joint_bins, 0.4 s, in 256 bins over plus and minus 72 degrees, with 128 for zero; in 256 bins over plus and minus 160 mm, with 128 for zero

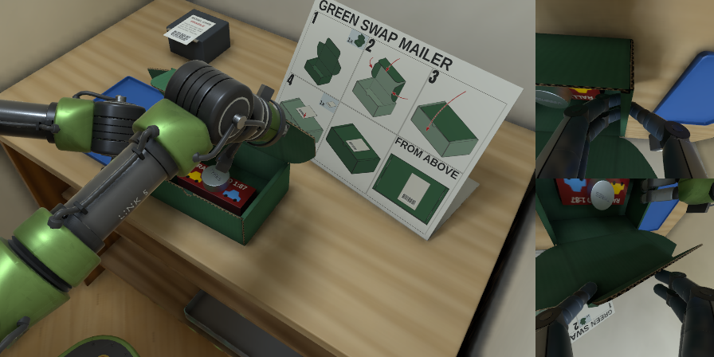R joints -7 -10 112 1 -57 -91, 527 -72 234, 43 72 -54, -55 69 47, 78, tips 0 -47 145, 12 48 146, -12 48 147. L joints -40 -2 81 -46 -98 -24, 449 91 66, 52 12 -84, -22 97 0, 3, tips 0 10 143, 12 -10 146, -12 -9 145. Torso joints 840. Base. Camera 164 -521 724, 45 48 -75, 73 -68 0

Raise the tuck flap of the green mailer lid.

120 134 123 104 115 145 162 128 127 128 128 128 129 128 128 128 128 128 128 128 128 128 0 128 128 128 128 128 128 128 128 128 128 128 128 128
